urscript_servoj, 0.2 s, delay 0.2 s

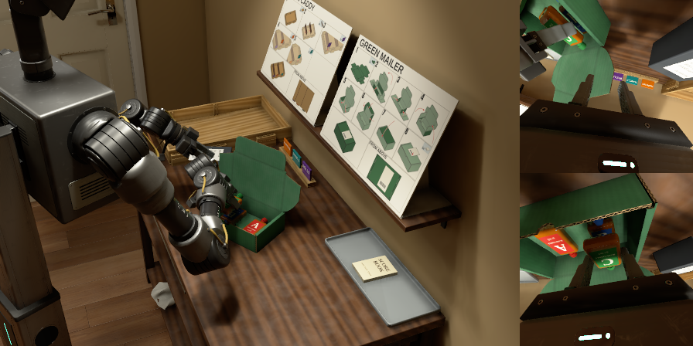R joints 23 11 -46 99 -26 -81 65, 530 -55 857, 53 7 -85, -15 99 -1, 49. L joints 21 14 -21 105 -57 -51 59, 565 69 947, 58 -51 -64, 59 80 -11, 45. Torso joints 841. Base. Camera -452 -1229 1969, 57 61 -55, 72 -69 0
servoj([0.4019, 0.1908, -0.7992, 1.7233, -0.4605, -1.4099, 1.1419]) # right
rq_move(141) # right
servoj([0.3751, 0.2436, -0.3730, 1.8393, -1.0001, -0.8864, 1.0215]) # left
rq_move(152) # left
set_torso([0.841])
set_base([0.000, 0.000, 0.0000])

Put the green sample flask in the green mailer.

servoj([0.4564, 0.2411, -0.9457, 1.6315, -0.3955, -1.2917, 1.2157]) # right
rq_move(164) # right
servoj([0.3753, 0.2446, -0.3717, 1.8396, -1.0028, -0.8843, 1.0239]) # left
set_base([0.000, 0.000, -0.0004])
